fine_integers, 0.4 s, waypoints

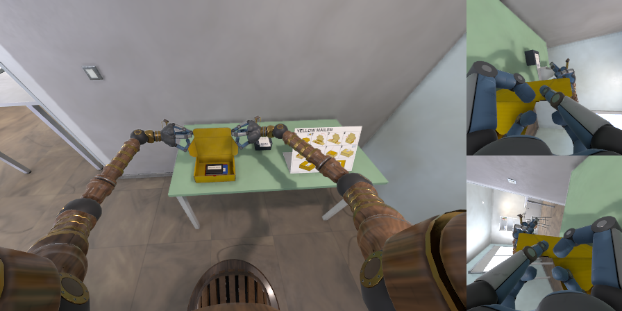R 835 -37 250, 28 93 -23, -56 -3 -83, 15, tips 0 0 179, 34 0 132, 0 35 133, -34 0 132. L 834 187 250, 28 -93 -22, 56 -3 83, 14, tips 0 0 179, 34 0 132, 0 -34 132, -34 0 132. Base. Camera 117 -4 865, 66 -4 -75, -6 -100 0
83474,-3715,25009,-16429,7409,1864,1506,0,-7,17902,3430,-37,13229,-27,3459,13252,-3436,39,13231,83440,18668,25025,16400,7424,-1847,1445,0,-29,17912,3388,-2,13185,-10,-3434,13227,-3411,-5,13202,0,0,0

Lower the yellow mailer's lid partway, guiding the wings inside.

81121,-1569,24701,-16492,6680,1052,1489,0,1,17830,3440,-41,13220,-27,3459,13152,-3447,42,13222,81034,16494,24644,16455,6716,-995,1461,0,-30,17912,3398,-6,13177,-18,-3439,13241,-3422,-9,13194,-1,-8,0
